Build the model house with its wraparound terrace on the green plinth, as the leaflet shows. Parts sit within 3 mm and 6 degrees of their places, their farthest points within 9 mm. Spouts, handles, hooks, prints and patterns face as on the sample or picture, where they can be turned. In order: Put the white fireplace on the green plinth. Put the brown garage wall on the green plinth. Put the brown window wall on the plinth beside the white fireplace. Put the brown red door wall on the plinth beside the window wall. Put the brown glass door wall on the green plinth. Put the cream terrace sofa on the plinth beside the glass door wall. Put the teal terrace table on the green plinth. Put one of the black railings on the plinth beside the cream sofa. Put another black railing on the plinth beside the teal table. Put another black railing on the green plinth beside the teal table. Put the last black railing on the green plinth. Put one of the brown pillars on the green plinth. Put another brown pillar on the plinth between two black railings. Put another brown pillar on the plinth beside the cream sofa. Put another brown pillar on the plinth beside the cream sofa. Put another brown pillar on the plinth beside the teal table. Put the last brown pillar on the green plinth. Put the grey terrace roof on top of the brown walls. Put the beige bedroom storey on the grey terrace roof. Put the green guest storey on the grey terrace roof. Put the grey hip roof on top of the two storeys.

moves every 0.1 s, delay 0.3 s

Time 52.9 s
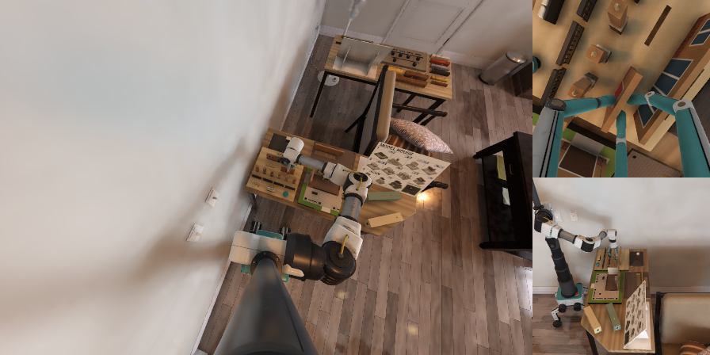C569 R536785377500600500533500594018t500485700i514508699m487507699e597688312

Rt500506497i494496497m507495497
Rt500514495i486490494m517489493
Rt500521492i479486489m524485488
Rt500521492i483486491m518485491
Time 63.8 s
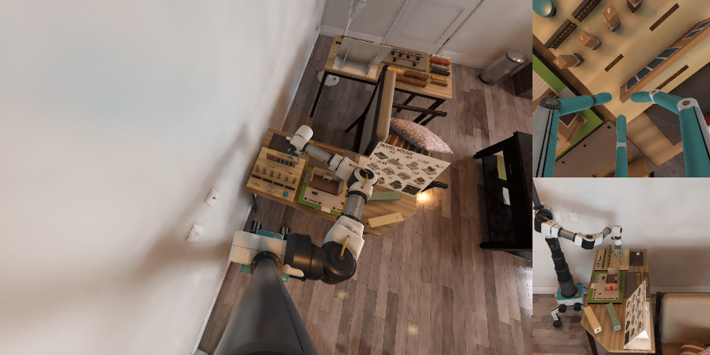C569 R542773389501600499508501600034t500477699i520511699m480512699e592681318

R477509510501510500500
hold
hold
hold
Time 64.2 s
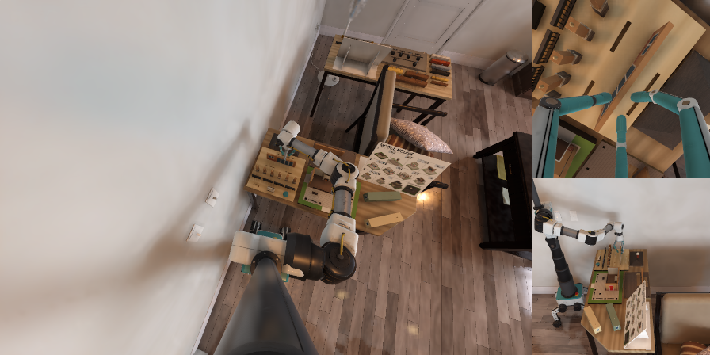C569 R528775396500600499530501595034t500477699i520511699m480512699e579684322

hold
R499508499
R499516499
R499524498
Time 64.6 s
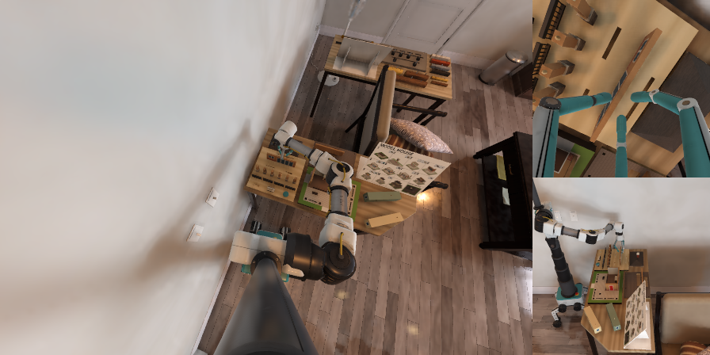C569 R526776397500600500533500594034t500477699i520511699m480512699e578685322

R499525498t500502500i498499500m502498500
R499519498t500508500i493496500m507496500
Rt500501500i498499500m501499500
Rt500506498i492495497m508495497
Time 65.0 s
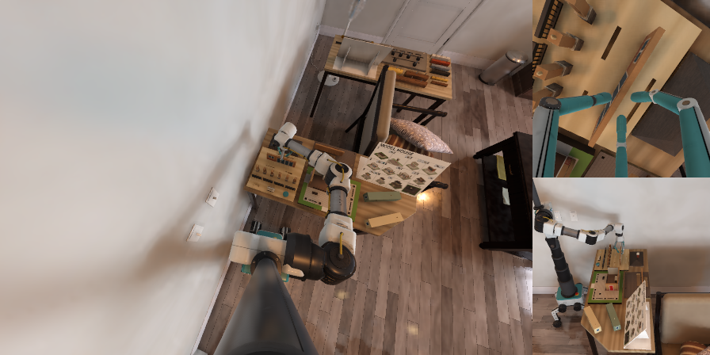C569 R526781397500600500533500594033t500477699i520511699m480512699e576688322

R499500498t500502500i498499500m502499500
R499499498t500503501i497499501m503499501
Rt500502501i499500501m501499501
Rt500504500i496498500m504498500
